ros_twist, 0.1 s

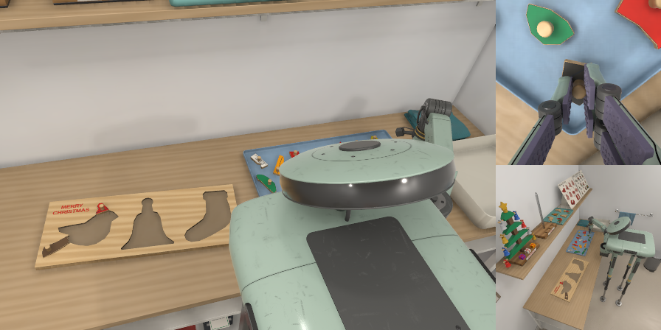R 548 -557 51, 0 0 -100, 70 -71 0, 11. Base. Camera -183 288 976, 66 -22 -72, -26 -96 6

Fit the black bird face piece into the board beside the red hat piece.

twist: {linear: {x: 0.007, y: 0.085, z: 0.052}, angular: {x: -0.01, y: 0.00, z: 0.23}}
gripper: {position: 0.007}
cmd_vel: {linear: {x: 0.000, y: 0.000}, angular: {z: 0.00}}
